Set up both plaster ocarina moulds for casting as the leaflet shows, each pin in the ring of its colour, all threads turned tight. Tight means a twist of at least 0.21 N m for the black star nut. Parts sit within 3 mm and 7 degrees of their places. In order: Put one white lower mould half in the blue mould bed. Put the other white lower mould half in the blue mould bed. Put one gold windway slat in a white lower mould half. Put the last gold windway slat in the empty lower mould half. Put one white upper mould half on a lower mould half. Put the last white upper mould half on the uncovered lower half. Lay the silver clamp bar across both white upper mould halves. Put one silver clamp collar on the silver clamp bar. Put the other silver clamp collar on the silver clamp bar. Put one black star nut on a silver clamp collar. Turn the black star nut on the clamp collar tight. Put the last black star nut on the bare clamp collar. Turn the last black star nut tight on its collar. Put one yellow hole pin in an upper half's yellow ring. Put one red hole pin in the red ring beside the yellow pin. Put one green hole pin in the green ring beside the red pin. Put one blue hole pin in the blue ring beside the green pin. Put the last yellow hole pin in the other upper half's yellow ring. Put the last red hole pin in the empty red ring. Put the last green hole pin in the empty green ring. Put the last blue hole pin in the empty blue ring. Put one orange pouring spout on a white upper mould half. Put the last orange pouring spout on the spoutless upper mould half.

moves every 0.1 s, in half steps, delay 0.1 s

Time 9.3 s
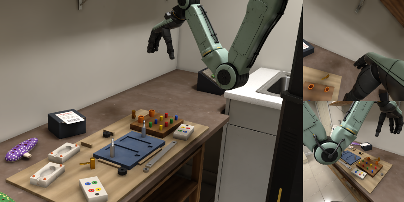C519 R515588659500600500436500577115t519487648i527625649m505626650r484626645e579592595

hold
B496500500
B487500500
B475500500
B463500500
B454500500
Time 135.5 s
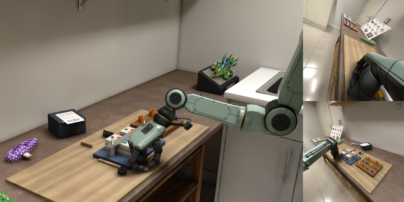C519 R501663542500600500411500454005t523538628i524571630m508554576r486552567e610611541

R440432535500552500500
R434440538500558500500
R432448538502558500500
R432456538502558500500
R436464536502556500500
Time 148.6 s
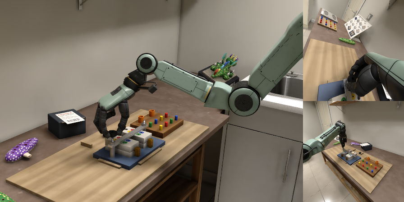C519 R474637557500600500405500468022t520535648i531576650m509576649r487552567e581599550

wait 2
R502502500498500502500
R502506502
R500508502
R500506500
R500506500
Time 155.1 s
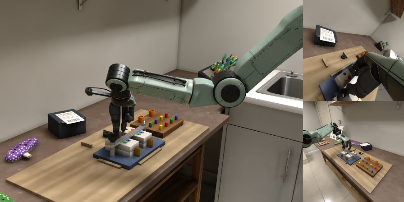C519 R478641569500600499510501600036t520532648i530588650m508587650r487548579e565589537

R467504459500470500500t500491501
R451504475500470500500t504490502
R441500497500470502500t510491502
R444498520500470502500t514498501
R464500538500472502500t513507500
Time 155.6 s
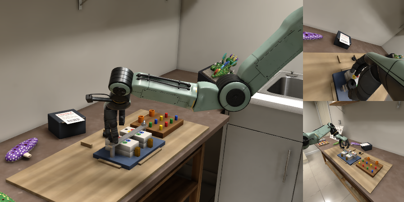C519 R471642561501600500481500598052t511516649i530588650m508587650r487548579e566589534

R491500545500472502500t507510500
R516500536500470502500t502510500
R532500516500470502500t497507500
R538502494500470500500t494502500
R531504470500470500500t492497500
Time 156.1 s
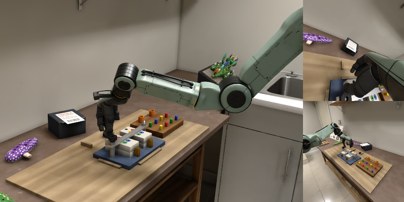C519 R469641570500600500455500589038t529530649i530588650m508587650r487548579e572594540

R515506454500470500500t493491500
R494506444500468500500t496486501
R470504447500468500500t501484502
R449502461498470500500t509486502
R442500484498472502500t514496502
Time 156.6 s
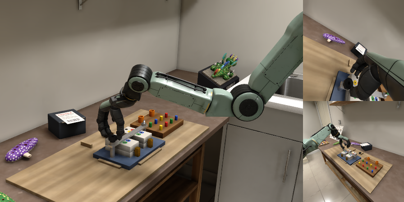C519 R471642561501600500431500573046t507522647i530588650m508587650r487548579e579599538

R451498516500472502500t512506501
R474500535500472502500t507509500
R499498540498470502500t502509500
R520498534500470502500t496509499
R538502516500470502500t494503500
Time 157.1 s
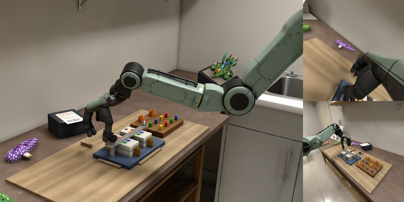C519 R461642563500600500414501551045t530524649i530588650m508587650r487548579e574595542

R545506491500470500500t492497501
R538508465500470498500t492491502
R522508447498470498500t495486502
R497506440498468500500t501485502
R473504443500470500500t509489501
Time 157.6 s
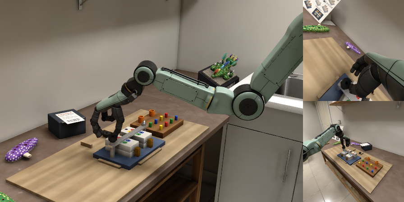C519 R470641561500600500403500525039t510530648i530588650m508587650r487548579e583601544

R455502461500470500500t513499501
R450500488498470502500t511508500
R462498518498472502500t505512500
R480498535498472502500t500512499
R505498540500470502500t495509499
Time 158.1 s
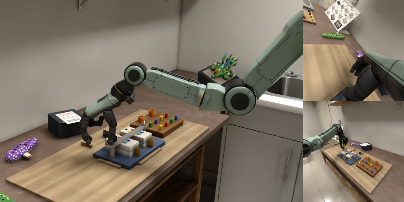C519 R461642554501600500400501497050t528518649i530588650m508587650r487548579e575596545

R528502533500470500500t493502500
R544504515498470500500t492496501
R549506490498470500500t494491502
R544506463500470498500t498487502
R528506446500470498500t503487502
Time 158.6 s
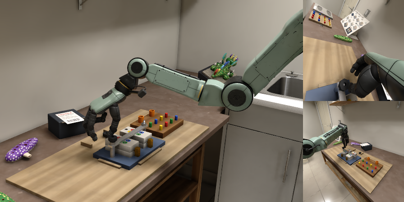C519 R467642560499600500405499470035t515534647i530588650m508587650r487548579e577596551

R503504439498470498500t510493501
R480502446498470498500t512501501
R460500468500470500500t509509500
R457500495500470500500t503513500
R468498520498470500500t498513499
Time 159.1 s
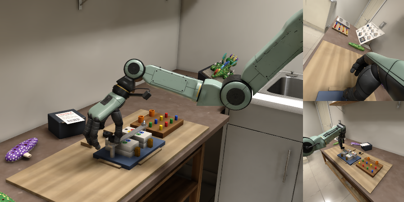C519 R467642547501600501417501444054t525514649i530588650m508587650r487548579e572593549

R486498538498470502500t494507499
R511500543498470502500t492501500
R532502537500470500500t492495501
R550504518500470500500t493488502
R555506508500474498500t497482503
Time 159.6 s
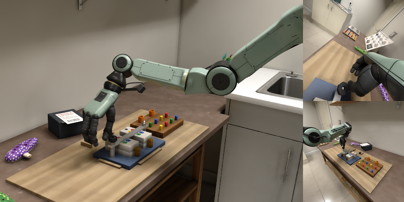C519 R465642554499600501436500423028t519541646i530588650m508587650r487548579e563584556

R544504511t505482503
R530504515t509482503
R515500508498500500500t508492501
Rt503502500
Rt501505500
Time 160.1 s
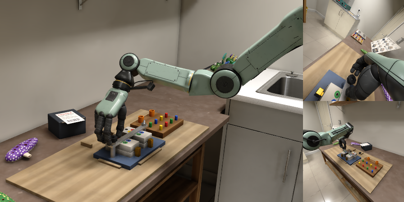C519 R474642557500600500445500416049t518519649i530588650m508587650r487548579e567587558

hold
hold
hold
hold
R500500500500508500500t500502499i500499500
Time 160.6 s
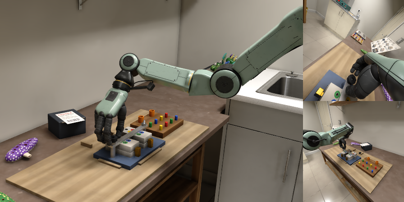C519 R474642557500600500445500416045t519524649i530588650m508587650r487548579e567587558

R500500500500516500500t500506499i500495500m500496500
R502500500500518500500
R502498500500518500500t500504500i500495500m500496500
R502498500500512500500t500503500i500495500m500496500
Rt500503500i500495500m500496500
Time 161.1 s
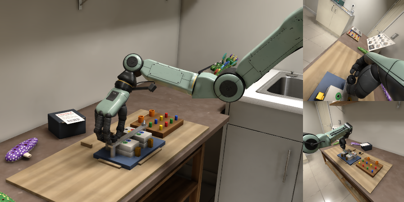C519 R474642557500600500435500424035t519529648i530583650m508583650r487548579e571591556

Rt500503500i500494500m500496500
Rt500503500i500494500m500496500
Rt500499500i500494500m500496500
Ri500500499m500496500
Ri500500499m500496500
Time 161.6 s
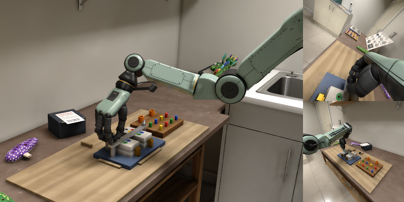C519 R474642557500600500434500425026t520531649i531576651m508577650r487548579e571591556

Rm500496500
Rt500501500i500499500m501500500
Rt501510498i499495499m500497498r500500499
Rt501515497i499493498m500495497r500500496
Rt501512497
R500500500500504500500t501515497i499492498m500493498r500500496
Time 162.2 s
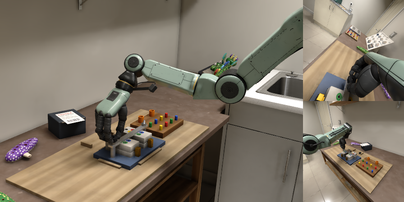C519 R474642557500600500434500425023t520533648i531576650m508574649r487548577e571591556

R500500500500530500500t501515496m500493497r500500497
R500500500500558500500t501516496i499491497m500492497r500500497
R500500500500570500500t503518495i498490497m499492497r500501497
R500500500502570500500t506521494i498489497m499489496r500501497
R500500500502568500500t509524493i498489496m499488495r500501497
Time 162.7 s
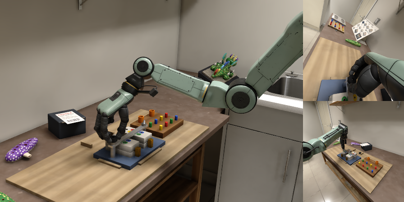C519 R474642557501600499408500460021t515534648i531574649m508574649r487549572e579598552

R500500500502566500500i498488496r500501497
R500500500502564500500t511524493
R500500500502564502500t512524493i497490497r500501498
R500500500500564502500
R500500500500564500500t515525493r500502499
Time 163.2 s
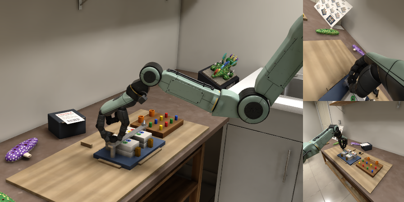C519 R474642557500600500402500520020t512534648i531572649m508574649r487550568e587603544

R500500500502564498500
R500500498502556498500t518524493i498489496m499488495
R500500496502540500500
R500500498502528500500t521524493i497488496
R500500498500526498500
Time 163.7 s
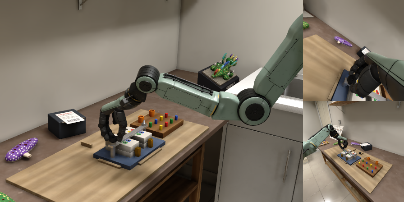C519 R474642558499600500422500563018t510535647i532573649m508572649r487552567e585602538

R500500500500498500500t522524493m500490496
hold
hold
Ri496486495
hold
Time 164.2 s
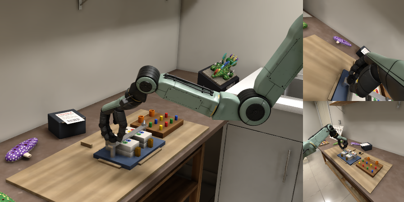C519 R474642558499600500422499563018t511535647i532573650m508572649r487552567e585602538

R498500498500504498500
R498500498500524498500
R500500498500548498500
R500500498500560498500
R498500498500562498500
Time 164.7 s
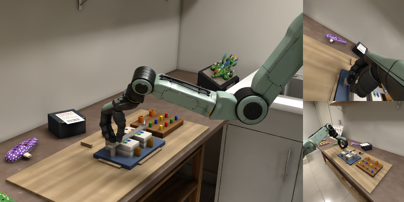C519 R474642558499600499438500578019t511535647i532573650m508572649r487552567e582601537

R500502500502562498500
R502500502502560498500t515526491m499487494
R502500502500538498500
R498500500500514498500
R500500500
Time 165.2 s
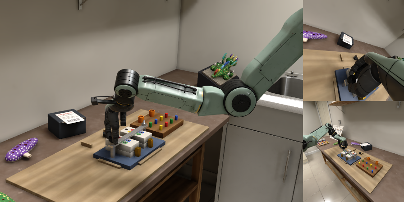C519 R474642557500600500477500597021t516533648i531573650m508574649r487552567e571593533

hold
Rt513521494i497489496m499490496
R498500500500504500500t505508499i499496499m500496499
Rt500499500i500501500m500501500
hold
Rt502499500i500501500m500501500
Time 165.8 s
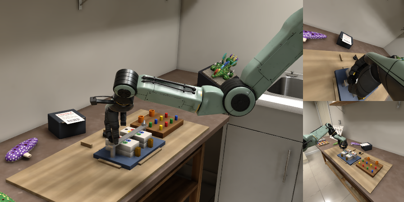C519 R474642558500600500478500598024t514532648i532574650m508575650r487552567e570593533

R500500500i500501500m500501500
Rt502498500i500503500m500503500
Rt502495500i500509500m500508500r500499503
Rt504492500i499511500m500510500r500498506
Rt503492500i499512500m500511500r500499506
Rt502496500r500499507
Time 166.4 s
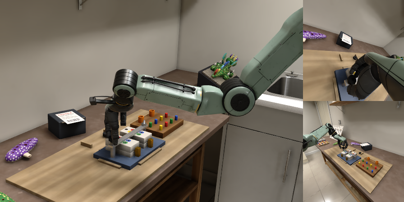C519 R474642558500600500479500598038t517526648i531583650m508583650r487551570e570593533

Rr500499506
R500498500i500501500m501501500r500498505
R500482500t500501500
R500466502500498500500
R498466516500488500500r500500501
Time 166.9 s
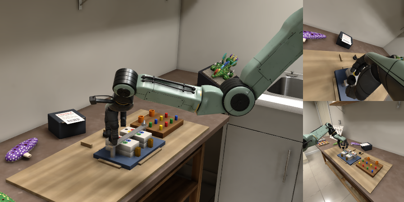C519 R474640558500600500479500598049t519522648i531590650m508590650r487549579e570593533

R494476535500474500500
R488490556500460500500
R484502570500448500500
R485512576498442500500
R485518578500440500500
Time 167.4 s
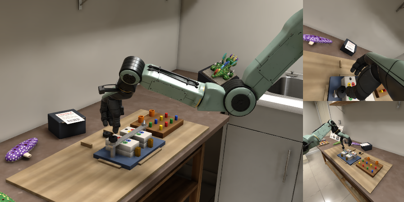C519 R471635569501600500451500587048t519523648i531590650m509590650r487549580e574595539

R485522578500442502500
R485524576498444502500
R484526572498446502500
R486530568500450504500
R487532564500454504500
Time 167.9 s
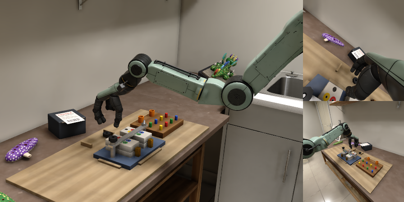C519 R467641590502600500413502549048t519523648i531590650m509590650r487549580e576595554

R488536558498456502500
R488538554498458502500
R491540543500468502500
R495538529500480502500
R499526512500490502500
